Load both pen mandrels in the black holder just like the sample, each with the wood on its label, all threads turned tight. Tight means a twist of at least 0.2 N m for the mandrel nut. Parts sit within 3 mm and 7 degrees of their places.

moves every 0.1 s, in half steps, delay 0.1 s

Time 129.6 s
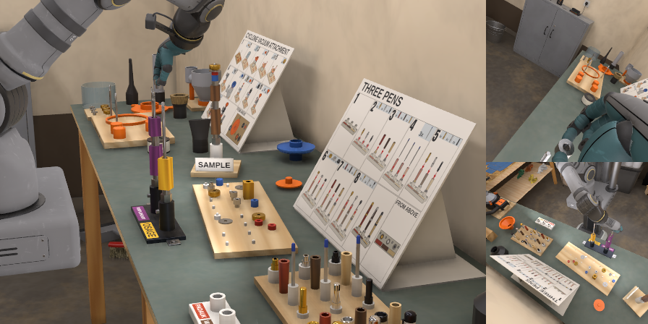C517 R462580638468595496479497598005t514525590i516549592m505537557e455520544

R491506496
R498510499
R500512500
hold
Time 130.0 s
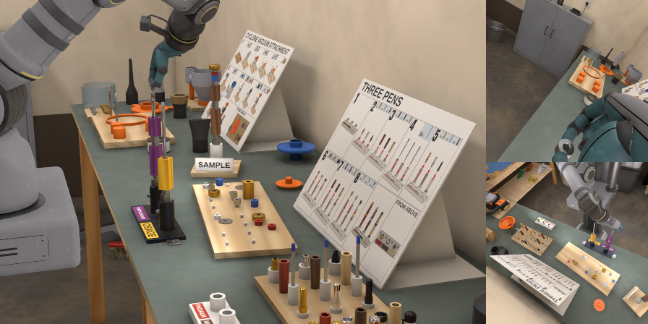C517 R460581637468595496479497598005t514525590i516549592m505537557e455520543

hold
hold
R501500498
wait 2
R501518498
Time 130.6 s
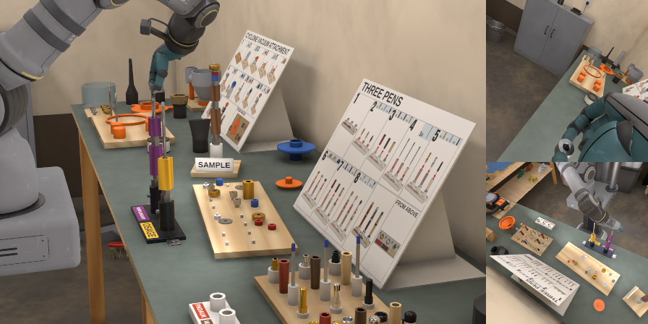C517 R460582637468595496479497598005t514525590i516549592m505537557e455521543

R501536498
R501556498
R501562498
R501556498
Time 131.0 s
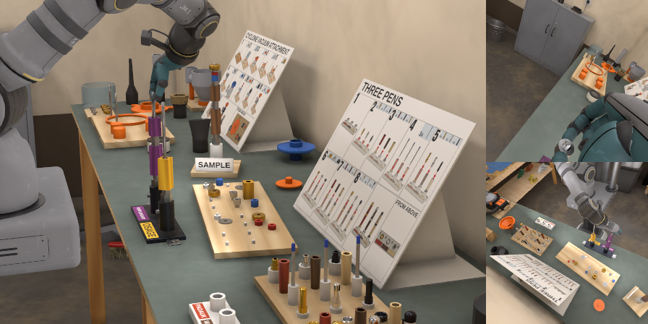C517 R460588637468595496479497598005t514525590i516549592m505537557e457522544

R501542498
R501524498
hold
hold
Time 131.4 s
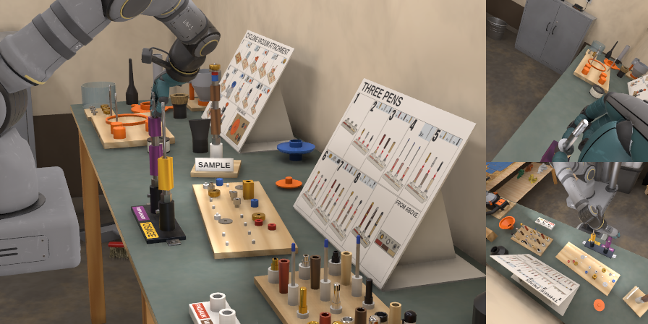C517 R460595637468595496479497598005t514525590i516549592m505537557e459525545

hold
hold
Rt501501500i500498500
Rt500499500i500499500
Ri500501500
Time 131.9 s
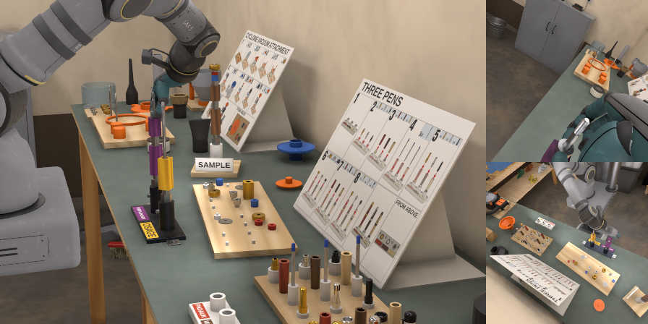C517 R460595637468595496479497598005t515525591i515549592m505537557e459525545

Rt499498499i500502499
Rt500498500i500503499
Rt500497500i500503500
Rt499494501i499508500m500500502
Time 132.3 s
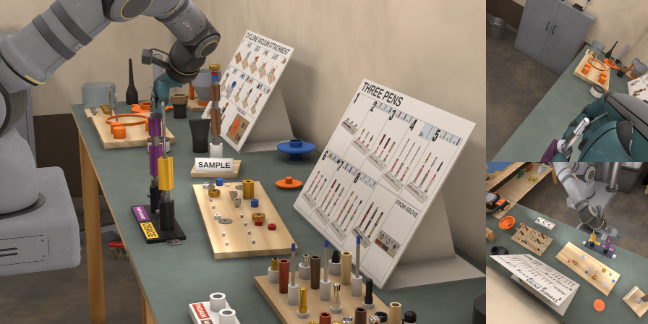C517 R460595637468595496479497598009t514522590i515552592m505537557e459525545

Rt500496500m500500504
Rt500499500m500500504
Ri499502500m500500503
Rm500500502
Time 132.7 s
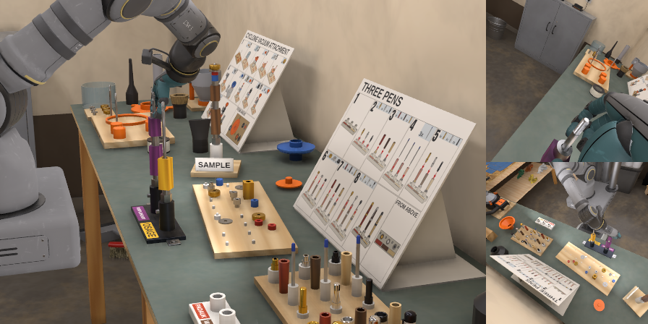C517 R460595637468595496479497598016t514519591i514559592m505536561e459525545

hold
R500482500
R500456500
R507428497
R517410497
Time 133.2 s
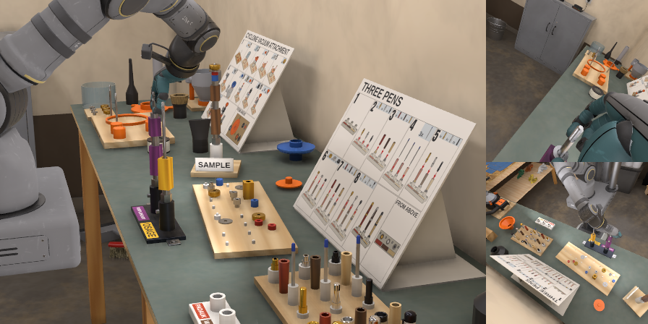C517 R460592637468595496479497598015t514520591i514559592m505536562e459524545

R538436495500508500500
R562498495500522500500
R582560495498536499500
R592598494498544499500
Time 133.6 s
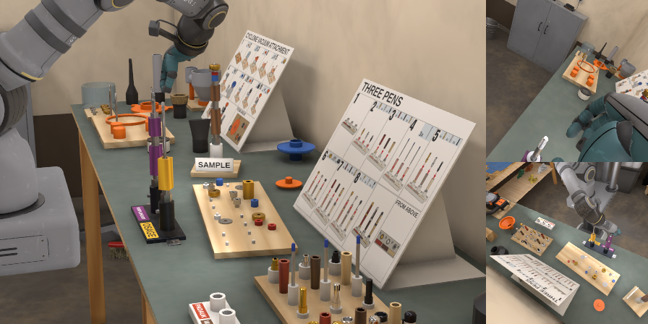C517 R467584637468595498486497599015t514520591i514559592m505536562e456521544

R595608494498548499500
R593610493498548499500
R593610493497548498500
R593612493497548498500
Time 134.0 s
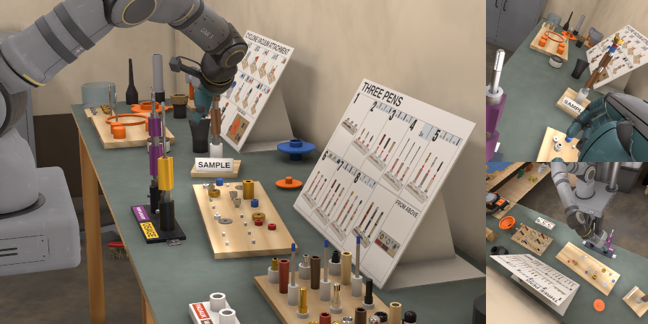C517 R482602636468595505512499599015t514520591i514559592m505536562e461527544

R592612494498548496500
R592612492498548496500
R586606492498546496500
R581596493500542497500
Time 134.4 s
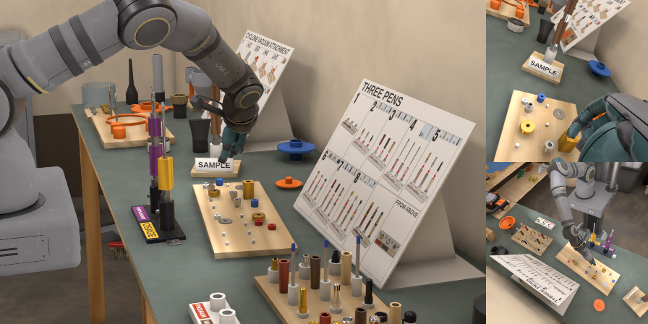C517 R498620636471595512538500592015t514520591i514559592m505536562e466536548

R568580494500536497500
R554564497500528497500
R536544498500520497500
R518524498
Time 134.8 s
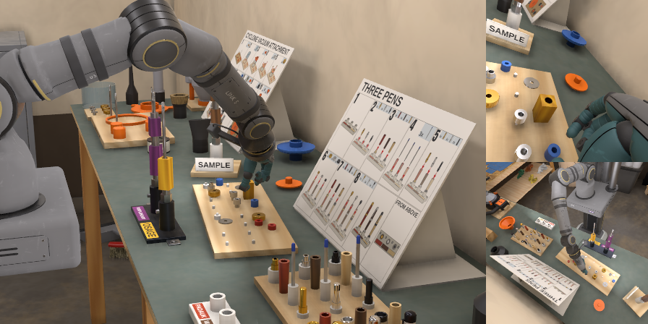C517 R509633635475595517556500583015t514520591i514559592m505536562e469545552

hold
hold
hold
R497508510
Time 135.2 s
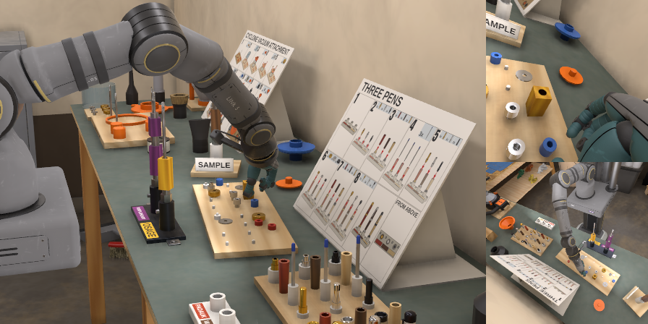C517 R510635635476596517558500581015t514520591i514559592m505536562e470546553

R498518520
R495530524
R496534519
R497532510
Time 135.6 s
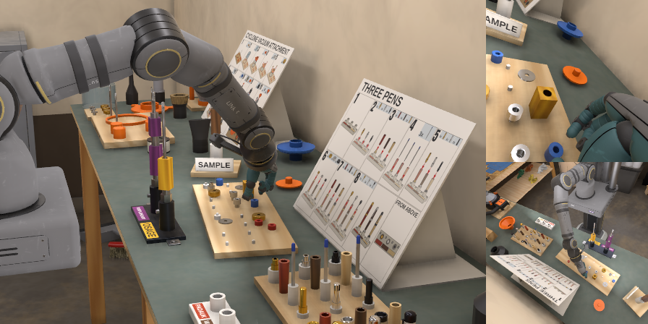C517 R510639638476595517558500581015t514520591i514559592m505536562e470549555

R499524504
R502514501
hold
hold
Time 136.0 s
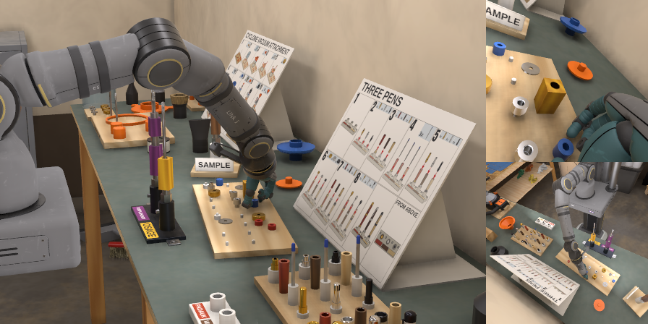C517 R510643639476596517558500581015t514520591i514559592m505536562e470553557

Rt500503500i500497500
Rt501505500i501495500
Ri501495500
Rt500503500i501495500
Rt500502500i501495500
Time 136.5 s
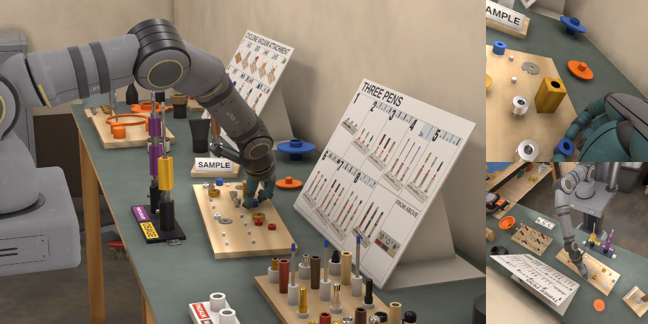C517 R510643639476596517558500581010t515523591i515555592m505536562e470553557

Ri501495500
Rt500502500i500495500
Rt500499499i500499499
Rt500501499i500499499m500500498
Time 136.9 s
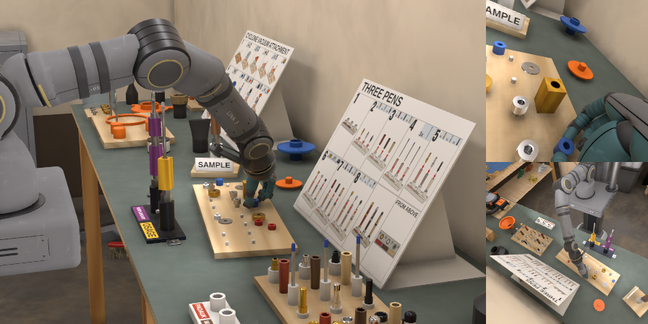C517 R510643639476596517558500581005t515525591i516550592m505536562e470553557

hold
Rt500503499i500497499m500500497
hold
Rm500500498
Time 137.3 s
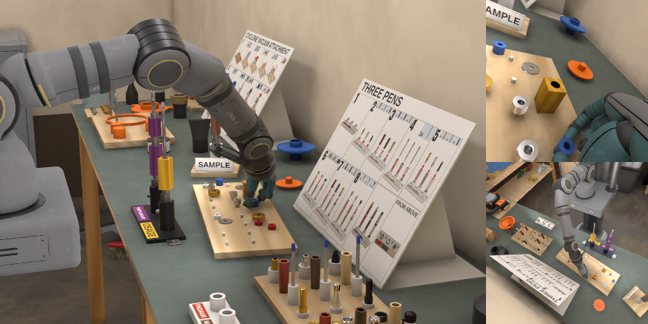C517 R510643639476596517558500581005t515525590i515550592m505536560e470553557

Rm500500498
hold
R498486499
R498464499
R496434499
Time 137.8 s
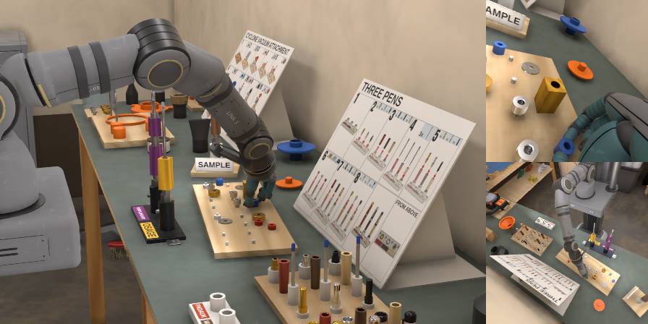C517 R510643639476596517558500581005t515526590i515549592m505537558e470553557

R490408497500498500500
R472394498500492500500
R450392499500482500500
R428398501500474500500
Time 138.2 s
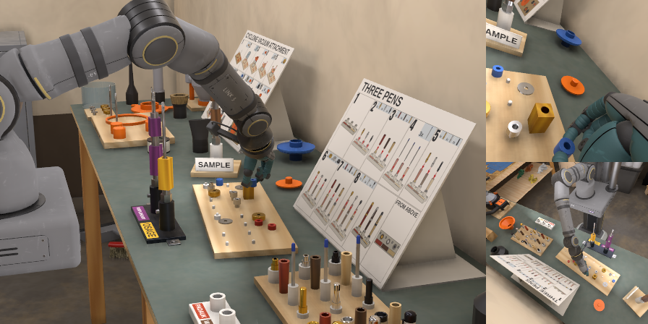C517 R507628639476596517557500582005t515526590i515549592m505536557e466539554

R417404500500468500500
R410408500502468501500
R408408498502466501500
R408408498502466501500
